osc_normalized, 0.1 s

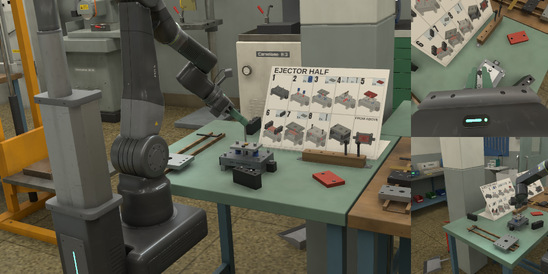R 471 -85 156, 46 -52 -72, -75 -66 0, 11. Base. Camera -932 -913 652, 78 54 -31, 55 -83 -8

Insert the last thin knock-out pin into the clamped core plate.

[0.006, -0.007, -0.001, 0.000, 0.000, 0.000, 0.99, 0.000, 0.000, 0.000]
